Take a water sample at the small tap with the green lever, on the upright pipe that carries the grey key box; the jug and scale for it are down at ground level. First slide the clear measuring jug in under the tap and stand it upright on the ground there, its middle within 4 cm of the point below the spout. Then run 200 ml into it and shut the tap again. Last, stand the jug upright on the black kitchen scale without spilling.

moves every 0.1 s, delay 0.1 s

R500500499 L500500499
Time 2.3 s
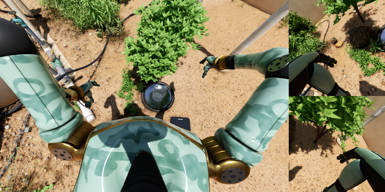C569 R586618338500600500511500599081t513490603i518589604m503590605e572538276 L432623301500600500489500401080t513510603i518411604m503411605e442529284

R500502499 L500502499
R500507499e499509502 L500507499e501508501
R500513499e498515501 L500513500e501514500
R499519499e499520502 L500519500e500520501
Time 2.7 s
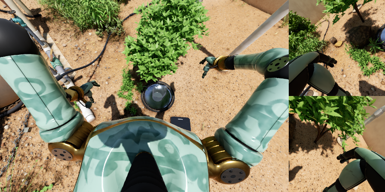C569 R586620338500600500511500599081t513490603i518589604m503590605e572540276 L432626301500600500489500401080t513510603i518411604m503411605e442531285

R499524500e502524502 L500524500e498525504
R500524500e502524502 L500524499e498525504
R501520499e500522501 L500521499e500521502
R500519499e499521501 L500519500e501520500
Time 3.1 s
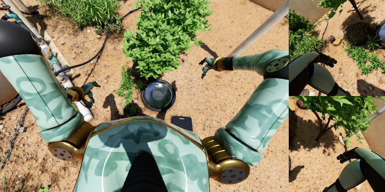C569 R585625340500600500512500599081t513490603i518589604m503590605e572545279 L430631305500600500488500401080t513510603i518411604m503411605e439537289

R499519499e498521501 L500519500e501520500
R500519499e498521502 L500519499e501520500
R500519499e499521501 L500519499e501520500
R500520499e499522501 L500520500e501521501
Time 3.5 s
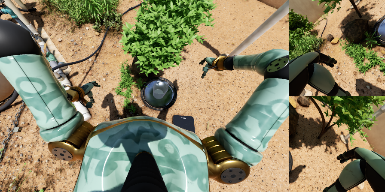C569 R585622338500600500511500599081t513490603i518589604m503590605e572542277 L430628302500600500489500401080t513510603i518411604m503411605e440533286

R500520499e499522502 L500520500e500521501
R500519499e499521502 L500519500e500520500
R500519499e499521501 L500519499e501519500
R500518499e498520501 L500518499e502519499
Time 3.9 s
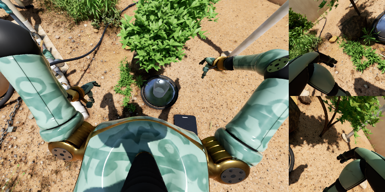C569 R590619338500600500511500599081t513490603i518589604m503590605e576538277 L435625302500600500489500401080t513510603i518411604m503411605e444530286

R500513500e495517501 L500513500e503514496
R500506500e496510501 L500507500e503507497
Re498504501
hold
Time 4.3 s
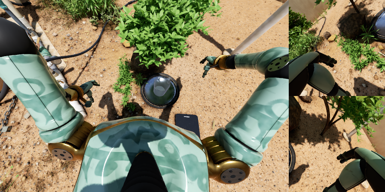C569 R587619337500600500512500599081t513490603i518589604m503590605e572539275 L432624301500600500489500401080t513510603i518411604m503411605e442530283

hold
R487511491503494501500t500504501i500495501m500495500
R473519482506488502500t500512501i500488501m500488500
R468519481508486502500t500511501i500487501m500488500
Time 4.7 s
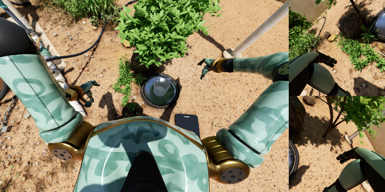C569 R581623333498600504503496600077t513494604i518583606m503584605e582542269 L432625301500600500489500401080t513510603i518411604m503411605e442530284

R469518482508485501500t500512500i500489500m500488500 L500500499
R470519482508485502500t500511500i500489500m500488500
R469519481507486502500t500512500i500489500m500488500
R469519481507486502500t500505500i500498500m500499500
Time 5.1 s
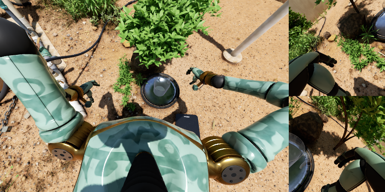C569 R567631325494599516481484597047t513509605i518568606m503569605e596557260 L432624301500600500489500401080t513510603i518411604m503411605e442530284

R470519482507486502500t501518498i500490499m500495499
R470519482507486502500t500503500i500497500m500496500
R470520482508486502500t500502500
R470520483508486503500i500501500
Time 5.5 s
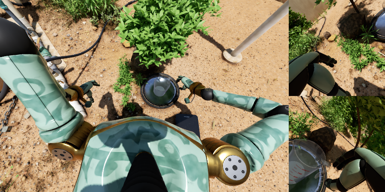C569 R553640318488596525461472588034t513517604i518563606m503564605e600572257 L432625301500600500489500401080t513510603i518411604m503411605e442530284

R469521488506487502500m500499500
R473521504504491501500t500499500
R479518518
R488510514
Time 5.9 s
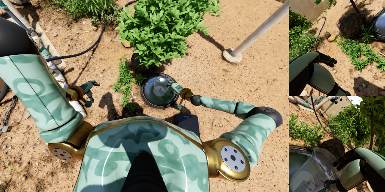C569 R541648320482594529451466580035t513516605i518563605m504564605e595582263 L432625301500600500489500401080t513510603i518411604m503411605e442530284

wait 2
R500500500
hold
R500501500t500504500i500496500m500496500 Lt500496501i500504501m500504500
R500510499t500505500i500495500m500495500 Lt500488501i500512501m500512500
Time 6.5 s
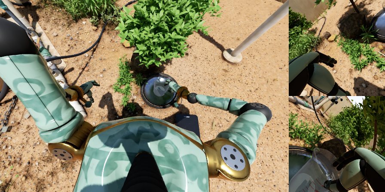C569 R540649321482594529451466580035t513515605i518563605m504563605e594583264 L432625301500600500489500401080t513510603i518411604m503411605e442530284

R500519499t500505500i500495500m500495500 Lt500489501i500513501m500512500
R500522499t500505500i500495500m500495500 Lt500488500i500511500m500512500
R500522499t500504500i500495500m500495500e494521495 Lt500489500i500510500m500512500
R500520499t500504500i500495500m500495500 Lt500488500i500511500m500512500
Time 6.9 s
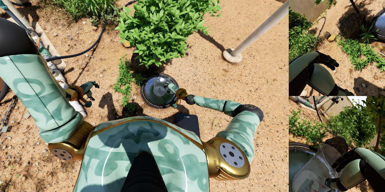C569 R540657321482594529451466580023t513521605i518557605m504557605e592591263 L432625301500600500489500401058t513496605i518426606m504425605e442530284

R500518499t500504500i500495500m500495500 L501499501501501500500t500498500i500500499m500501500
R500511500t500504500i500495500m500495500 L506496509503507500500t500494500i500503500m500501500
Rt500505500i500495500m500495500 L512493516504512499500t500497500i500504500m500504500
Rt500505500i500494500m500495500 L518492516505514499500i500505500m500505500
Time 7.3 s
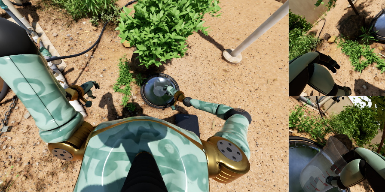C569 R540664320482594529451466580012t513526605i518551606m504551605e591595262 L434624304500600502482503402044t513489605i518432605m504431605e443530283

Rt500505500i500494500m500495500 L523492512506515499500t500501500i500501500m500502500
Rt500505500i500494500m500495500 L526492509506516498500t500494499i500503499m500501499
Rt499505500i500499500m500494500 L527492508506516498500t500498500i500501500m500502500
Rt500503499i500499499m500498499 L528491508506515499500t500496500i500503500m500502500
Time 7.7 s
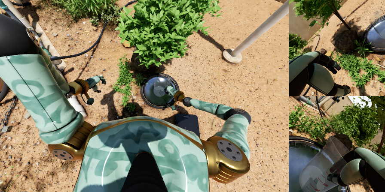C569 R540664320482594529451466580002t513531605i518545606m504545606e591595262 L444620310504599510459511409036t513485604i518437605m504435605e446528282

Rt500507498i499494498 L529491506506515499500t500501500i500500501
Rt502512495i499492497m500498498 L530492505506515498500
R500497500t502516494i499492496m500496498 L530492504506515498500t500501500i500499500
R500486500 L531492502506515498500
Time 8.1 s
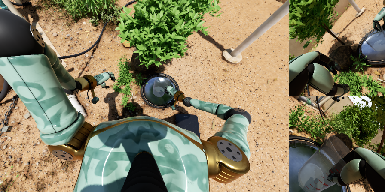C569 R540664320482594529451466580000t512530605i517541605m503545605e591595262 L458616313509598518440519423035t513485604i518437606m504437605e451526281

R499472500i500495498 L531492500506515499500
R498460500500499500500 L531492498506515499500
R497454498500497500500 L531492497506515498500
R492457495500493500500 L531492496506515498500
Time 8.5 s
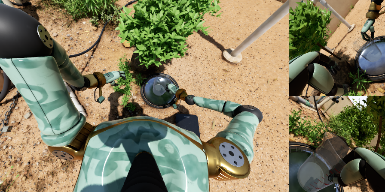C569 R540650320482594529450466580000t512530605i517541605m503544605e595581263 L472613313515596524424526441035t513485605i518437605m504437605e456525280

R485463491500488500500 L531492494505515498500
R480469489501485501500 L530492492505515498500
R479475489501483501500 L531493492506514499500e516500496
R479478489500483500500 L533497499504510499500e520503499
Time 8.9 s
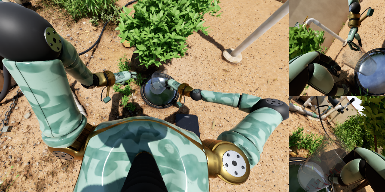C569 R533635316477594525436466569000t512530605i518541605m503544605e595570265 L486609310522594527413532462035t513485605i518437605m504437605e463524278

R479478488500484500500 L531502506502506499500e519507502
R480480489500484500500t504516494 L519502505e511506503
R483483491500486501500
R490489495500492501500 L500500500
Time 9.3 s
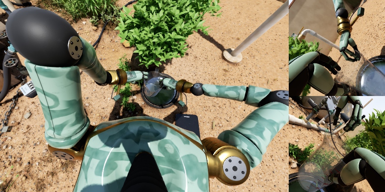C569 R524626311472594518421466551000t512530605i518541605m503544605e592562268 L497609312525593528411533470035t513485605i518437605m504437605e468525278

hold
hold
R500500499
L500500499t500496500i500505500m500504500
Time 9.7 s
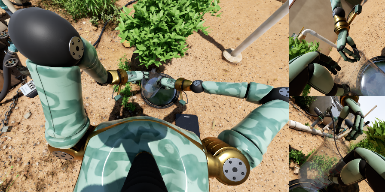C569 R522625310471594517419466548000t512531605i518541605m503544605e592562268 L497609312525593528411534470035t513485605i518437605m504437605e468525278

L502502497501495502500t500495500m500505500e504499497
L505504495502490504500t500495500i500505500m500505500e508498494
L505509496501491504500t500496500i500506500m500505500e509503500
L504515499501493503500t500496500i500505500m500505500e507509509
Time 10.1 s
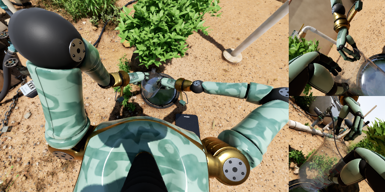C569 R522625310470594517419466548000t512531605i518541605m503544605e592562268 L499610310519593532413531462025t513480605i518442605m504442605e471525276

L501519498t500496500i500506500m500505500e502514517
R499499500 L499521495t499500500i500506500m500505500e497518521
L497521492500500500500t500501500i500506500m500505500e494519521
L496518491i500506500m500505500e493517519
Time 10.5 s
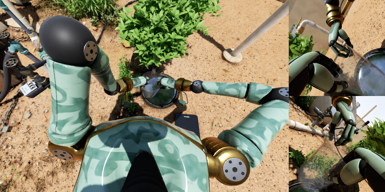C569 R522625310471594517419466548000t512531605i518541605m503544605e592562268 L499619309515593533414529458016t513477605i518449606m504448605e470533285

L498510494i500506500m500505500e496510511
Li500506500m500505500
Li500505500m500505500
Lt500498500i500503499
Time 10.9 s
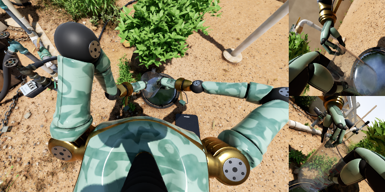C569 R522624310470594517419466548000t512531605i518541605m503544605e592561268 L498623307515593533414529458011t513478605i518455606m504454605e469535287

Lt500494499i500504498m500500499
L499500499t501489497i499507497m500501498
Rt505516494m501495497 Lt501486496i499509496m500502498
hold
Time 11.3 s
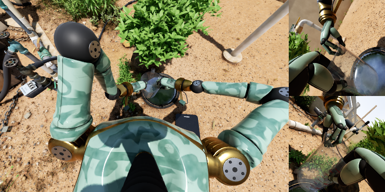C569 R522624310471594517419466548000t512531605i518541605m503545606e592562268 L498623307515593533414529458001t513471603i518458605m504456604e469535287

Rt503512496i500496498m500496498 Li499509497m500503499
Rt501504499i500499500m500499500
Rt500499500i500501500m499501500 Lt501492498i499510496m500504499
Rt500498500i500502501m500502500 Lm500503499
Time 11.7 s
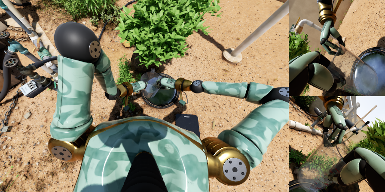C569 R522624310470594517419466547001t513530605i518542605m504545606e592561268 L498623307515593533414529458000t513470603i517459605m504457604e469535287

Rt500497500i500503501m500503500 Lt501491497i499509496m500502499
Rt500496500i500504501m500504500
Rt500489499i499517499m500512499
R500499499t500485499i499520499m500515499
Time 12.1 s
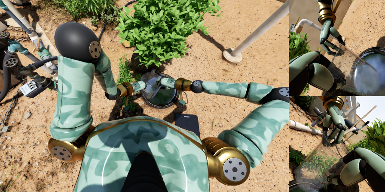C569 R522624310470594517419466548009t512526605i518545606m504550606e592562268 L498623307515593533414529458000t513471603i517460605m503457604e469535287

R500498499t500488500i500516499m500512500
R500491499t500496500 Lt502490497i500506498
R501484499
R501479498
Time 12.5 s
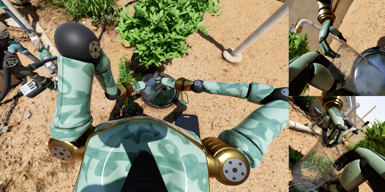C569 R522622310470594517419466548036t512514604i518563606m503563605e592558267 L498623307515593533414529458000t512471603i517460605m503456605e469535287

R501475498
R502474498
R502476499
R501486499
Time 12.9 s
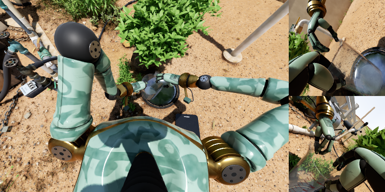C569 R523611309470594517419466548035t513515604i518563606m503563605e592549263 L498623307515593533414529458000t512471603i517461605m503456605e469535287

R500496499
hold
hold
L479500508500498499500
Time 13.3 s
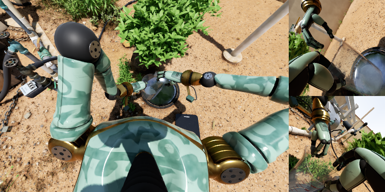C569 R523609309470594517419466548035t513516604i518563606m503563605e592548262 L498623307515593533414529458000t512471603i517461605m503456605e469535287

L458500515500496498500
L450501510500496498500t503490497m501505498
L448500502500496499500
L449500496500495499500
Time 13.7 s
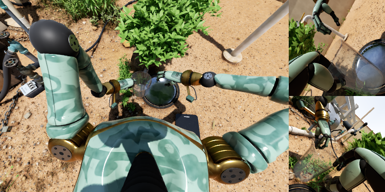C569 R524609309470594517419466548035t513516604i518563606m503563605e592548262 L478623311515593533417531453000t512471603i517461605m504456605e452536290

L452501493500495498500
L452501496500495498500
L451500501500495499500
L451500503500496499500
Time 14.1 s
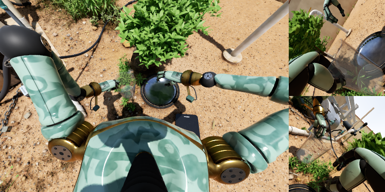C569 R524609309470594517419466548035t513516604i518563606m503563605e592548262 L456623310516593535422533447000t512471603i517461605m504456605e437538288

L451501502500496499500
L451501502500495499500
L452502503500494499500
L457509501500488499500
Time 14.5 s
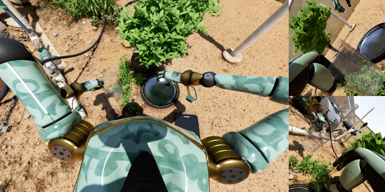C569 R524609309470594517419466548035t513516604i518563606m503563605e592548262 L435624311515592535426534442000t512471603i517461605m504457605e427542286

L463517499500482500500
L468521498501480500500t504489496m499504497
L471523497501479501500
L472523497500479501500
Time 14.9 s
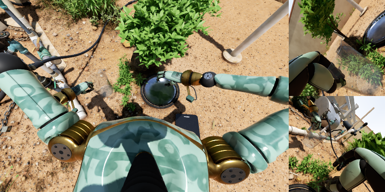C569 R524609309470594517419466548035t513516604i518563606m503563605e592548262 L420634310505592538446535423000t513471603i517461605m503457604e417550283

L472523497500479500500
L472522497500479500500
L473521498500479501500
L477520503500479501500
